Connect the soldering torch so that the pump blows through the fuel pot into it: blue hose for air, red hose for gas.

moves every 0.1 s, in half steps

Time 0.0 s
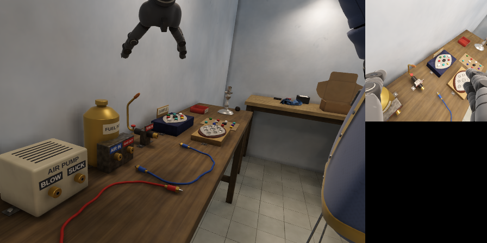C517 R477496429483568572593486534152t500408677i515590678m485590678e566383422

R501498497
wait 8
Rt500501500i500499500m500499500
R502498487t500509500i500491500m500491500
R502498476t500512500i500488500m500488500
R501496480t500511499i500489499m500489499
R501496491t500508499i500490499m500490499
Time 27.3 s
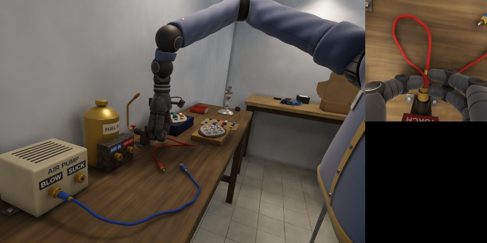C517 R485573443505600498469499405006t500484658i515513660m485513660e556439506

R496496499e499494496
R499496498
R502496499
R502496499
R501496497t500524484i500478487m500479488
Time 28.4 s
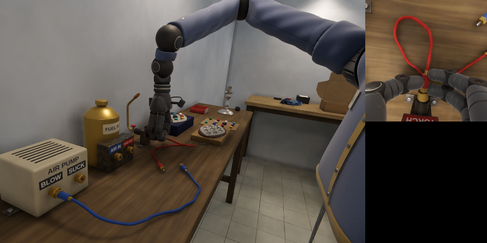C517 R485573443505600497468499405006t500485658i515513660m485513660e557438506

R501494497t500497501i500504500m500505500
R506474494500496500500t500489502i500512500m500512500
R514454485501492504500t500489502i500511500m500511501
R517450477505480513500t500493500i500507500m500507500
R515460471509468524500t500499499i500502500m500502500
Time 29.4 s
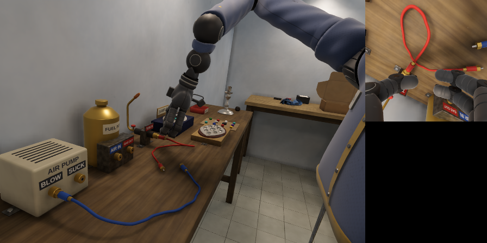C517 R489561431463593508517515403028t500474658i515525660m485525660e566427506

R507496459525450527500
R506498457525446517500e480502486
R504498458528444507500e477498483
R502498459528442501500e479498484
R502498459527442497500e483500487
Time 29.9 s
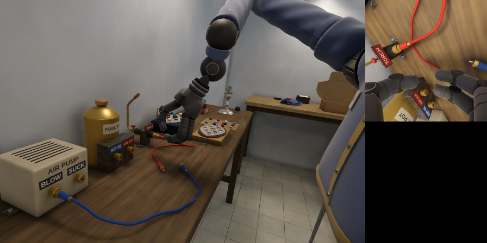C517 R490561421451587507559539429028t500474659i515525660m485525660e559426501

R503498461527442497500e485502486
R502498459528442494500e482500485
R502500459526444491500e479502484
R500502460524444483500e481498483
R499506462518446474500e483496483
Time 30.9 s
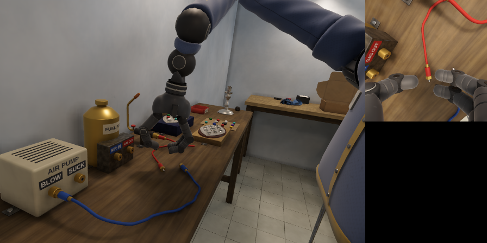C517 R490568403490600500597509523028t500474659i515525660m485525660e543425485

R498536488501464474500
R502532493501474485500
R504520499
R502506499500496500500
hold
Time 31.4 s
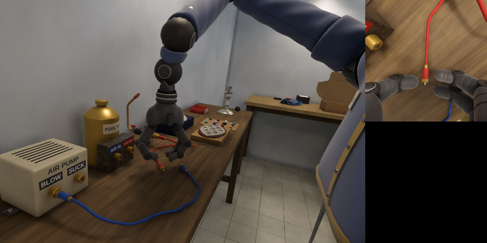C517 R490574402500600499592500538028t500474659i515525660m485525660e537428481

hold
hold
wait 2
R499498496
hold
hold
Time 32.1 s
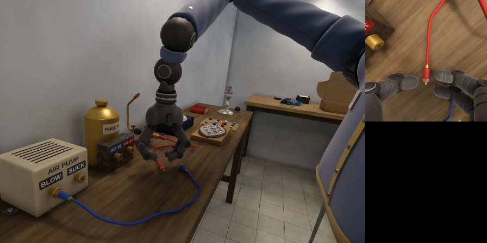C517 R490574402500600499592500538028t500474659i515525660m485525660e537428481

hold
R504518499500498500500
R504538499500496500500
R502544499
R502534499502498499500
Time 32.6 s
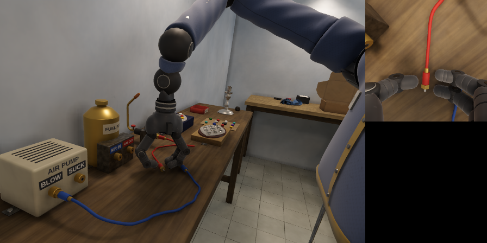C517 R490582402500600499592500540028t500474659i515525660m485525660e534433481

R502518499
R501504497
hold
Rt500503500i500496500m500496500
R501500497t500504500i500495500m500495500
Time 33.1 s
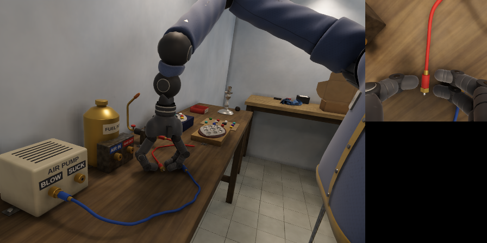C517 R490583402500600500592500540026t500475658i515524660m485524660e533435481

hold
Rt500503500i500495500m500495500
Ri500495500m500495500
Rt500502500
Rt500503500i500496500m500496500
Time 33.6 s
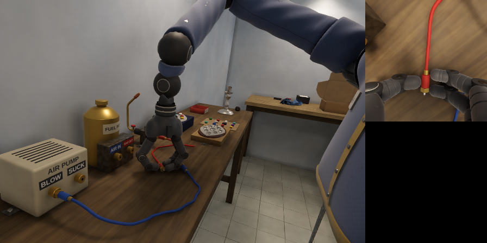C517 R490583402500600500592500540014t500479658i515516660m485516660e533435481

Rt500504501i500496501m500496501
Ri500496501m500496501
Rt500503499i500497499m500497499
Rt500512492i500490494m500490494
Rt500521485i500483488m500483488
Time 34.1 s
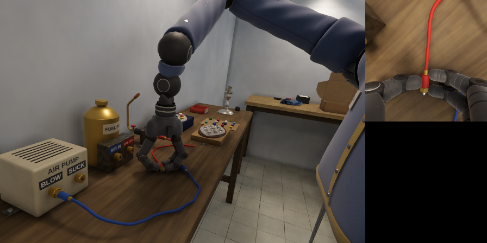C517 R490583402500600500592500540008t500483658i515513659m485513659e533435481

Rt500523484i500481488m500481488
Rt500523485i500480489m500480489
Ri500480489
hold
hold
hold
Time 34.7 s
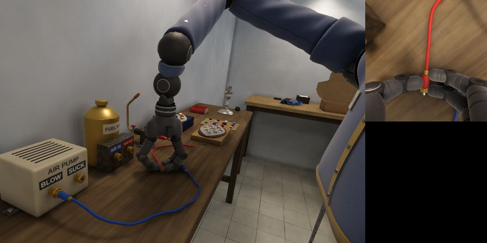C517 R490583402500600500592500540006t500484657i515513659m485513659e533435481

R501480497501502502500e510486503
R501462497499508504500e519476506
R501460497498522511500e528480518
R501472497497536522500
R502480499494546532500
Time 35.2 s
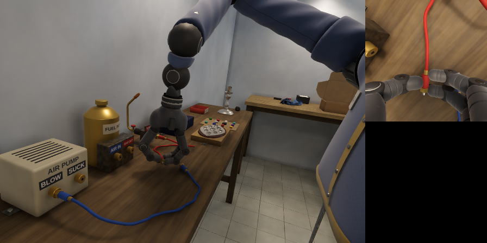C517 R490577402489599500597511522006t500484657i515513659m485513659e538430483

R501482497493548539500
R503482497489550540500e521506529
R502484495484550540500e514508521
R499484496481552536500e508510516
R497486497477552530500e503512509
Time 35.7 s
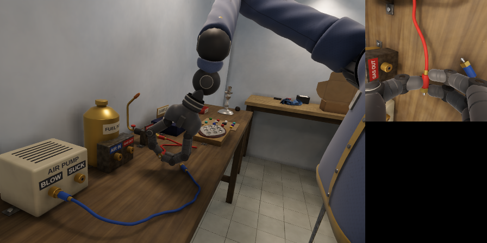C517 R489572402456590500586543474006t500484657i515513659m485513659e542431489

R495486498474554518500e501510508
R492488496471556508500e501508508
R488490496470558504500e501508508
R486492497469558503500e501512510
R486494497468556501500e504512511
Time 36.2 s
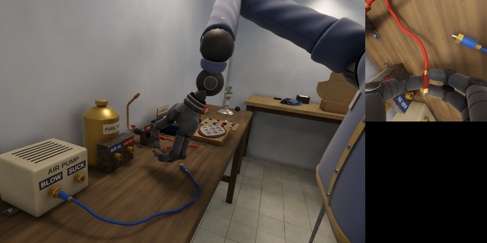C517 R486570402450587501557534425006t500484657i515513659m485513659e542433489

R486498497468556499500e501512510
R484498497469556492500e501508508
R484498497471556485500e501510508
R482500498475552473500e501506504
R483502500479550465500e496506499
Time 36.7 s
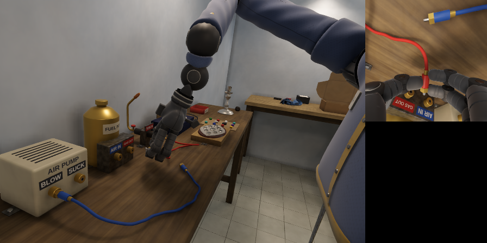C517 R482571402463593500514506401006t500484657i515513659m485513659e541434489

R481500500483548459500e487508492
R481502500487548458500e478514485
R481504500491546457500
R484506502494544460500
R484508502498536471500
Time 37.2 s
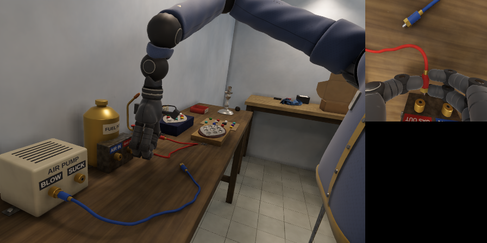C517 R478572403496600498476498403006t500484657i515513659m485513659e535437485

R486510503500526483500
R492506501502514493500
hold
hold
R501498497500500500500
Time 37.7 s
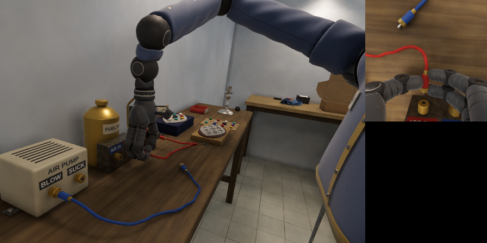C517 R476574404504600499464500407006t500484657i515513659m485513659e532440483

hold
R499498498
R496496499
R489496500
R487496500
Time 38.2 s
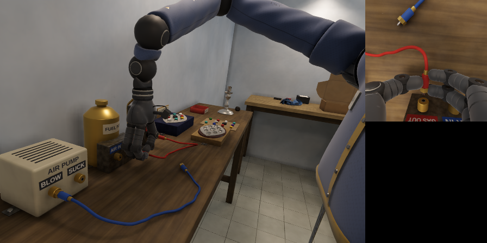C517 R474574404504600498464500407006t500484657i515513659m485513659e532440483

R488498502
R488498502e497500499
R488498502e497500499
R486496503500500500500e497502499
R487498505e497504499
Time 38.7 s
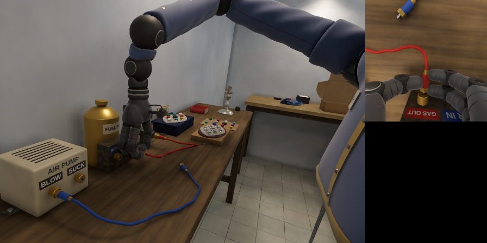C517 R471574405505600498464500407006t500484657i515513659m485513659e531440482

R483498506500498500500
R477498508500496500500
R477498508
R476498509
R476498509
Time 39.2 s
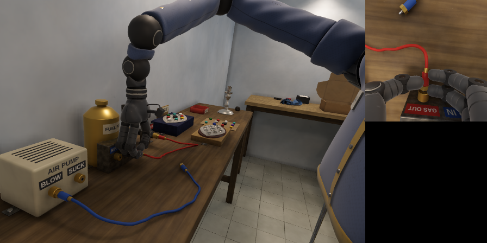C517 R470574406505600498467500406005t500484657i515512660m485512659e530440481

hold
R499500498
hold
hold
hold
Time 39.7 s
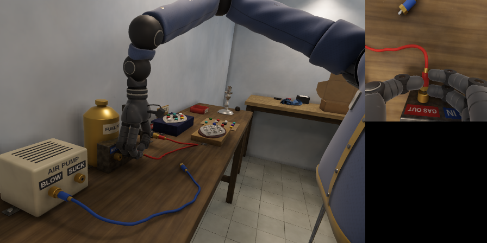C517 R470574406504600498466500406005t500484657i515512660m485512659e531440482

hold
hold
R500498500
hold
R501498497
hold
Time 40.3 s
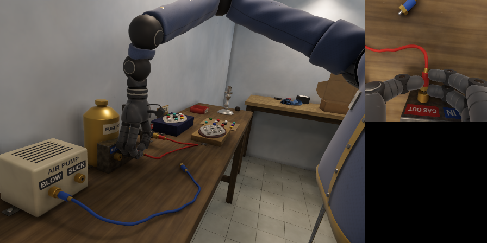C517 R470574406504600498466500406005t500484657i515512660m485512659e531440482

R497498499
R494498502
R491498503
R487498505
R485498505
R481498507
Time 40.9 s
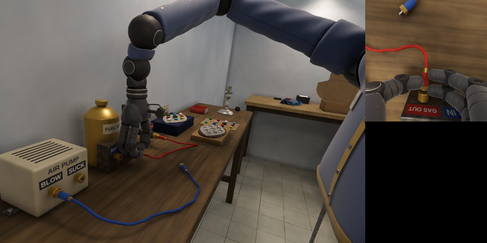C517 R470574406505600498466500406005t500484657i515512660m485512659e531441482

R477498508
R476498509
hold
hold
R499500498500500500500
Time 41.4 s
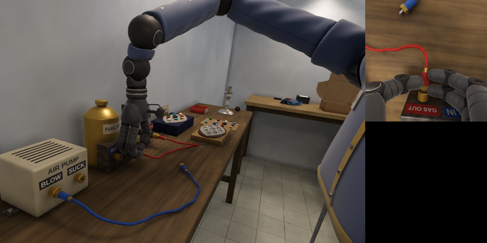C517 R470574406504600498467500406006t500484657i515512660m485512659e530441482

hold
hold
hold
R496498499
hold
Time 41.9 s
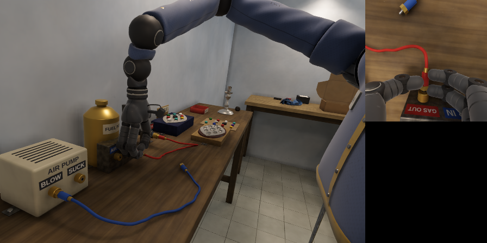C517 R470574406504600498467500406005t500484657i515512660m485512659e531441482

R499498498
hold
R501498497
hold
R499498498
R496498499
R492498501500502500500
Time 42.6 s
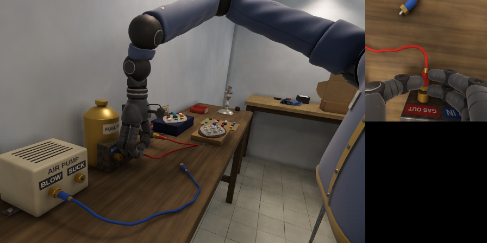C517 R470574406504600498467500406005t500484657i515512660m485512659e531441482

R489498504
R485498505500502500500
R483498506
R479498507500502500500
R476498509
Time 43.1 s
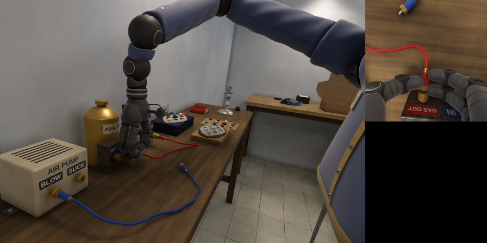C517 R470574406504600498466500406006t500484657i515512660m485512660e531441482

R476498509500504500500
hold
hold
R499500498500500500500
hold
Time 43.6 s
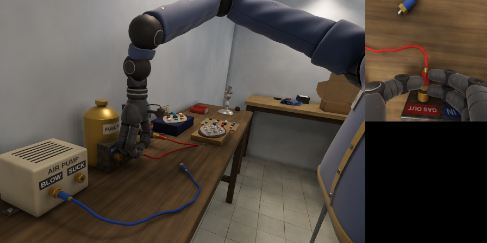C517 R470574406503600499466500406006t500484658i515512660m485512660e531441482

hold
hold
R496498499
hold
R499498498
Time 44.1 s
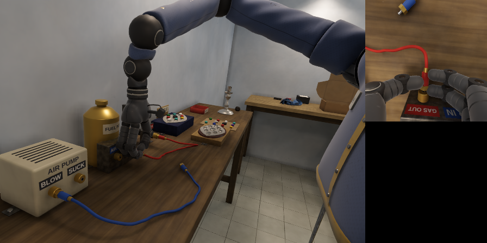C517 R470574406503600499466500406006t500484658i515512660m485512659e531441483

R503498497
R511498494
R518498491
R525498487500494500500
R528498484500484500500
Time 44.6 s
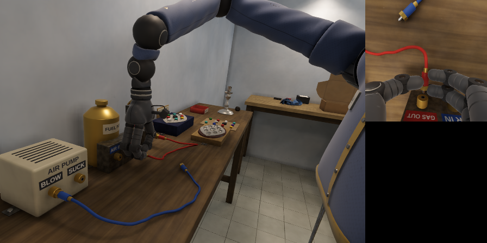C517 R473574404503600498467500406005t500484658i515512660m485512659e531441483

R528498484500468500500e499490492
R524498485501454502500e501482491
R521498486499442504500e503482490
R519500487499438504500e504482492
R519502489501436502500
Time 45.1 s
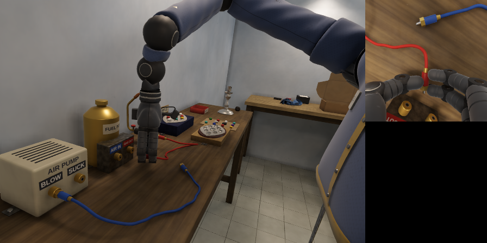C517 R480574401501600500515500401005t500484658i515512660m485512659e532436481

R517502489500436500500
R517504488500436500500
R517504489500436500500e499488490
R516506490500436500500e498488488
R514508491500436500500e499490490
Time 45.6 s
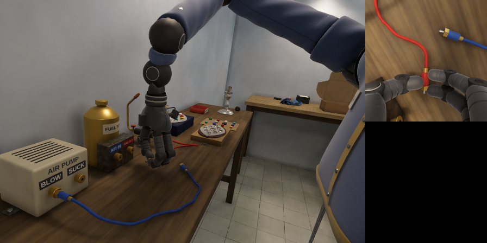C517 R484576399501600501568500427005t500484658i515512660m485512659e531433477

R514510491500436500500e497494492
R514510493500436500500e497494492
R514514493500438500500e495498491
R512516492500442500500e493502492
R510518492500456500500e492506494
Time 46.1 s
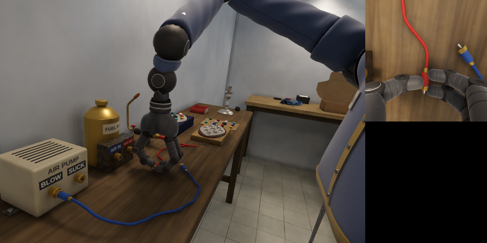C517 R487580397500600501597500474005t500484658i515512660m485512659e530431474

R509518495500472500500t500521486i500483490m500483489e493510498
R508514497500486500500t500510494i500492496m500492496e494510502
R503504497500494500500t500499500i500500501m500499500
Rt500498500i500502500m500501500
Rt500497500i500503500m500502499
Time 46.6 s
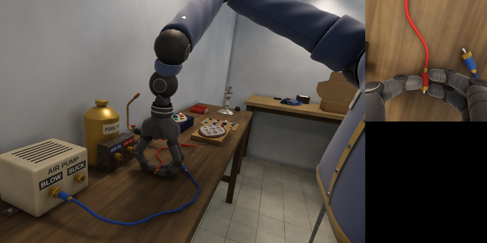C517 R488583397500600501599500484009t500482658i515513660m485514660e529431473

Rt500497500i500504500m500504499
Rt500492501i500510501m500510500
Rt500492501
Rt500496500i500506500
Rm500502500
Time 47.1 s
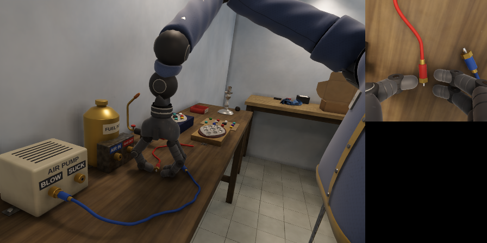C517 R488583397500600501599500484027t500474658i515523660m485523660e529432473

Rt500502500
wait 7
R502498499
hold
hold
hold
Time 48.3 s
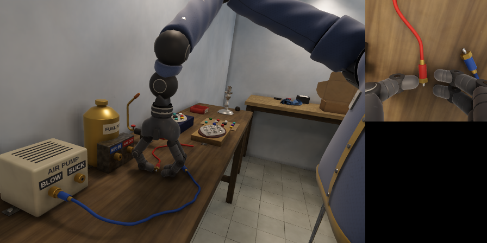C517 R488583397500600501599500484025t500476658i515523660m485523660e529432473

R499498503500496500500
R497498510500494500500
R497498516500490500500
R500498519500486500500
R502498516500486500500
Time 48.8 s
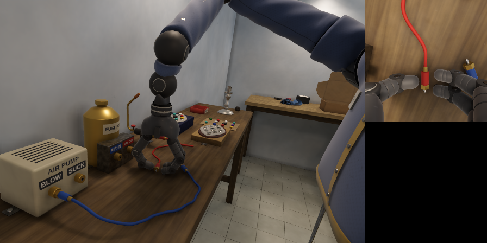C517 R487583401500600500600500492025t500476658i515523660m485523660e531431475

R502498512500490500500
R502498506
hold
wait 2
R499498496t500505500i500495500m500495500
R498500494
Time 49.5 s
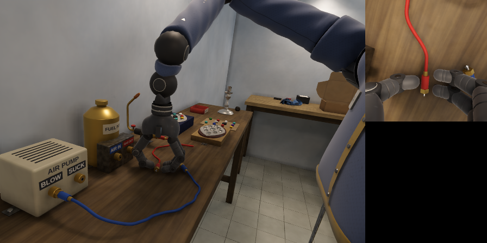C517 R487583402500600500600500495021t500478658i515521660m485521660e532431477

Rm500495500
R501500496t500503500i500495500m500495500
R501500497i500495500m500495500
Rt500503500i500495500m500495500
Rt500498500i500495500m500499500
